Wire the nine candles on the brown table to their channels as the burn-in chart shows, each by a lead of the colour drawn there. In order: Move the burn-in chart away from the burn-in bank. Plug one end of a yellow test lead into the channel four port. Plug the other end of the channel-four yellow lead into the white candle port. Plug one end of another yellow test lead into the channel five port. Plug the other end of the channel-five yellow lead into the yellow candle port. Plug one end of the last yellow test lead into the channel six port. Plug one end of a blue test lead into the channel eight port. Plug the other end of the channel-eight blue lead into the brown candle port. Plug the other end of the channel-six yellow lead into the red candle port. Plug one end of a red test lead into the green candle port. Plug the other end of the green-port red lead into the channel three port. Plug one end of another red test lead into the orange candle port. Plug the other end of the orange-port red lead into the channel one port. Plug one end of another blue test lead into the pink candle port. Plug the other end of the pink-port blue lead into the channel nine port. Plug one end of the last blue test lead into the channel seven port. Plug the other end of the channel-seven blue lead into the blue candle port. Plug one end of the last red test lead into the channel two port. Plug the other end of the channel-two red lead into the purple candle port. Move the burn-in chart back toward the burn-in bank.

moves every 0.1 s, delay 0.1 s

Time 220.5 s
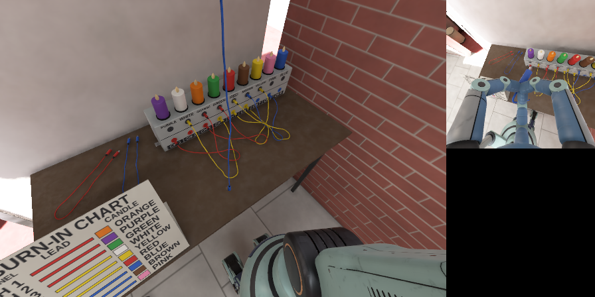C554 R502511333442574534581548534000t500492633i505503631m494507634e547506235 E472554

R520549529493512489500
R521547530497513487500
R522545533501513484500
R523544534503513482500
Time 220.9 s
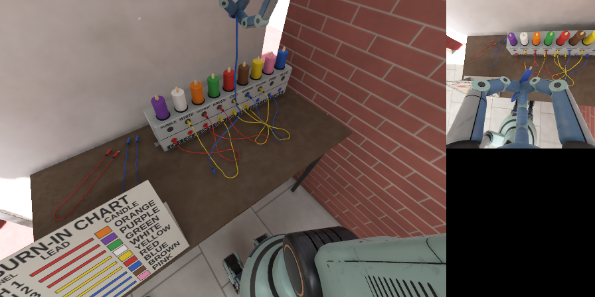C554 R510530344458583535591539516000t500492633i505503631m494508634e547505240 E472554

R524542535506512481500
R525541537508510480500
R525540537510507480500
R525541537511504479500i480489481
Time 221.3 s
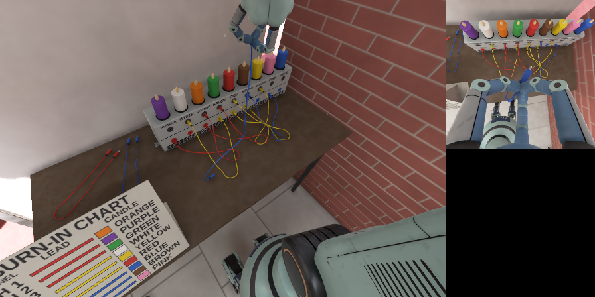C554 R523552362492588547600508501000t500492633i505503631m494508634e549504247 E472554

R526540537511502480500
R526540538511500480500
R526540538511497482500
R526541538510495483500
